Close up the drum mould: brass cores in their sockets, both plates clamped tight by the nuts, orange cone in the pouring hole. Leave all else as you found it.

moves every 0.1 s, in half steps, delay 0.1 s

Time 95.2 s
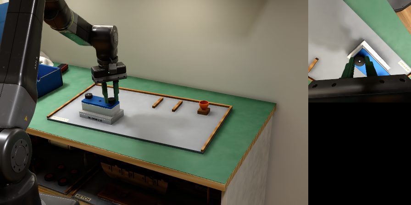C526 R454659579500600500403499474025e422542514

hold
hold
hold
R500496497
hold
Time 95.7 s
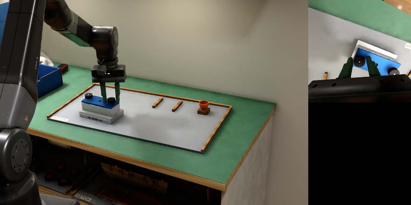C526 R454660579499600500400499505034e422542514

hold
hold
R499500498502454499500
R499500498502408499500
R500498497500388500500
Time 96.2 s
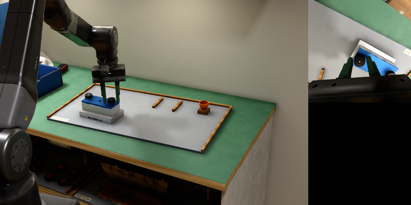C526 R454660579500600500402500482034e422542514

R500498497500386500500
R499498498500384500500
R499498498500384500500
R500498500500386500500
R502498499500386500500
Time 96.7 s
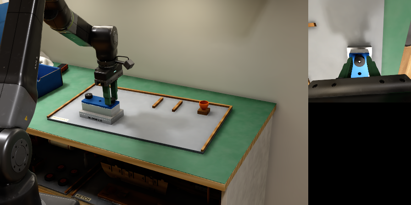C526 R454660579500600500467500406034e422542514

R500498497502386499500
R499498498502386499500
R499498498500386500500
R499500498499386498500
R500500497500386500500
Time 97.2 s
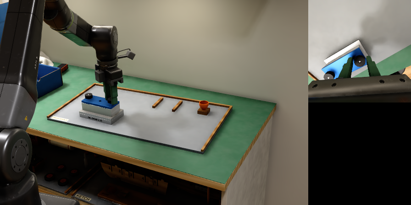C526 R454660579500600500557500418034e422542514

R499498498500384500500
R502498499500384500500
R499498498500386500500
R499498498500386500500
R499498498502386499500
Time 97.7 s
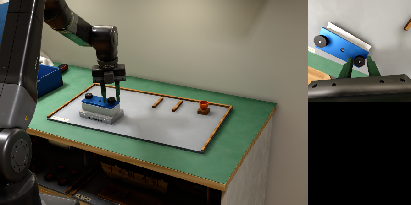C526 R454660579500600500600500509034e422542514

R500498497502386499500
R500498497500386500500
R499498498500386500500
R500498500502386499500
R499498498502384499500
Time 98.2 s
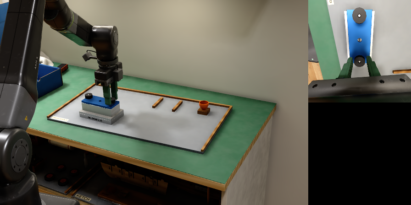C526 R454660579500600500533500595034e422542514

R500498497500384500500
R500498497500386500500
R500498500502394499488
R499498498502432499500
R499500498500474500500
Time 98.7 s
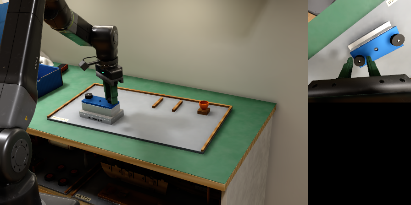C526 R454659579500600500438500579034e422542514

hold
hold
hold
R499500498500548500495
R499500498500594500500
R499500498500614500500
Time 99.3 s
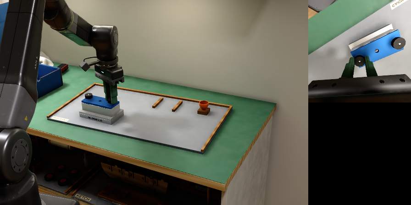C526 R454659579500600500445500583025e422542514

R499500498500614500500
R499500498500614500500
R499500498500614500500
R499500498500614500500
R499500498501616502500
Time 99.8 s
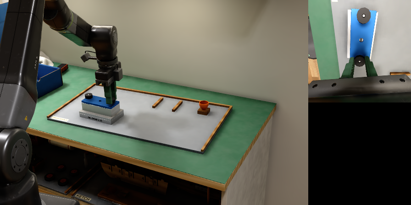C526 R454660579500600500544500590025e422542514

R499500498501616502500
R499500498501614502500
R499500498501614502500
R499500498501616502500
R500500500501616502500
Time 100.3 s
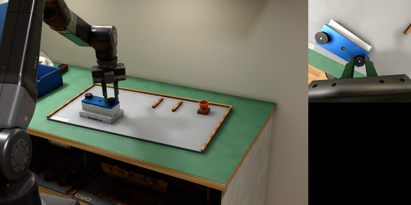C526 R454660579501600500600499506025e422542514

R500500500501614502500
R500500500501614502500
R499500498501614502500
R499500498501616502500
R499500498501616502500
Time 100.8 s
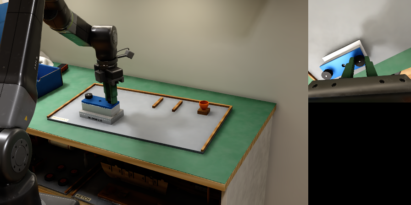C526 R454660579501600499555499416025e422542514

R499500498501614502500
R499500498503614500500
R499500498502616499500
R499500498500616500500
R499500498500614500500
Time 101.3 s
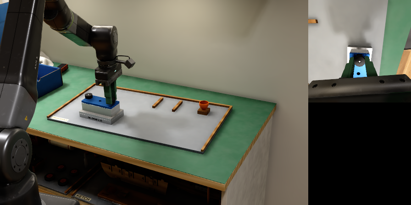C526 R454660579500600499454500411025e422542514

R499500498500614500500
R499500498500614500500
R499500498500608500510
R499500498500568500509
R499500498500526500500
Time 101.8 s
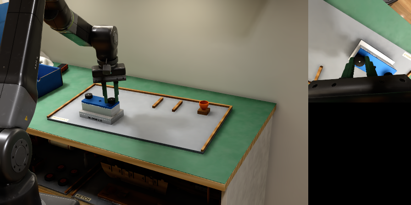C526 R454660579500600500400500494025e422542514

hold
hold
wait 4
R502498499
hold
hold
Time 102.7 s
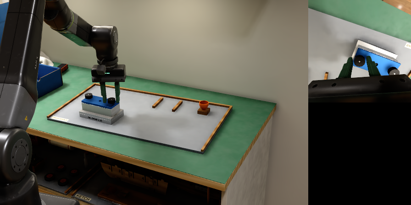C526 R454660579500600499400500506034e422542514

R500500497
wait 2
R500498497502452499500
R500498497502404499500
R499498498500386500500
R499498498500384500500
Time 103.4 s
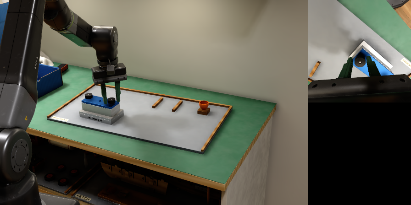C526 R454660578500600500404500472034e422542514

R499498498500384500500
R499498498500384500500
R499498498500384500500
R500500497500384500500
R500498497500384500500
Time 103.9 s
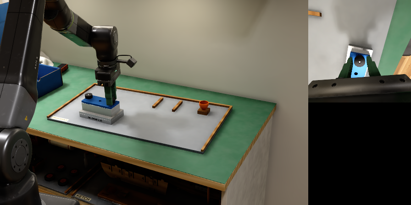C526 R454660579500600500488500401034e422542514

R502498499500384500500
R500498500500384500500
R499500498500384500500
R499500498502382499500
R499498498502382499500
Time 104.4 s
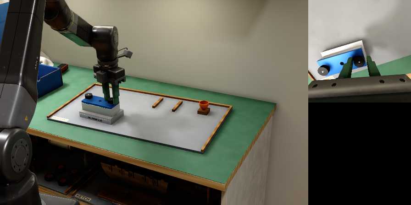C526 R454660579500600500581500442034e422542514

R500498497500384500500
R500498497499384498500
R499498498500384500500
R499498498500384500500
R502498499502384499500
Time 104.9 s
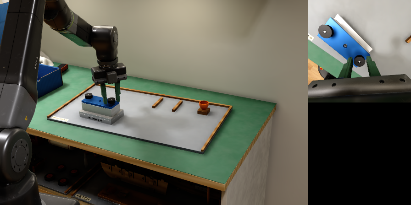C526 R454660579500600500590500544034e422542514

R500500497502384499500
R499498498500384500500
R499498498500384500500
R499498498500384500500
R500498497502384499500
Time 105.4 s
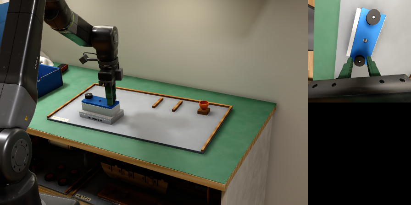C526 R454660579500600500505500600034e422542514

R500498500502384499500
R499500498500390500488
R499500498500430500500
hold
hold
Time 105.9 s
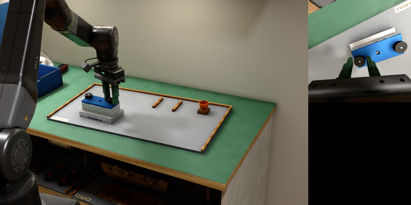C526 R454660579500600500429500570034e422542514

R500498497500500500500
hold
hold
R500498497500500500495
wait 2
R500498497500548500500
R500498497500594500500
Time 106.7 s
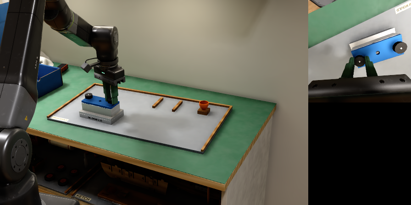C526 R454660579499600500431500573025e422542514

R500498497500614500500
R500498497500616500500
R500498497500616500500
R500498497500616500500
R500498497500616500500
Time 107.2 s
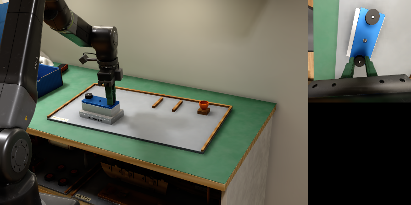C526 R454660579500600500528500596025e422542514

R502498499500618500500
R502498499500618500500
R502498499501616502500
R502498499501616502500
R502498499500616500500
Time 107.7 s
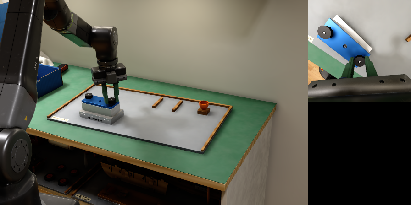C526 R454660579500600500595500531025e422542514

R502498499500616500500
R502498499500616500500
R502498499500616500500
R502498499500616500500
R502498499500618500500
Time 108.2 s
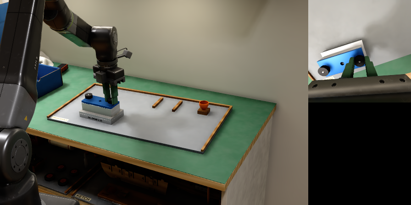C526 R454660579500600500566500425025e422542514

R502498499500618500500
R502498499500616500500
R502498499500616500500
R503498498500616500500
R503498498500616500500
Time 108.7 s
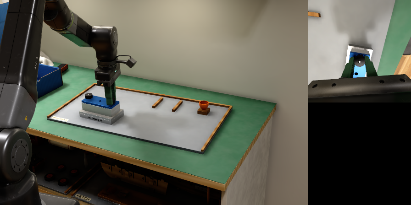C526 R454660579500600499465499406025e422542514

R503498498500616500500
R503498498500618500500
R500500497500618500500
R500500497500608500510
R500498497500568500509
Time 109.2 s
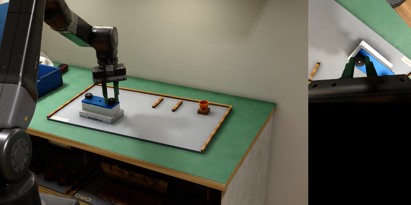C526 R454660579500600500401500485025e422542514

R502498496500526500500
hold
hold
hold
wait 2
R499500498502454499500
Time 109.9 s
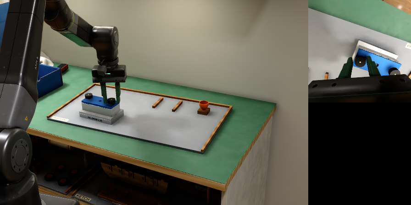C526 R454660578500600500400500505034e423542514

R499500498502408499500
R499498498500388500500
R500498500500386500500
R500498500500386500500
R500498497500386500500
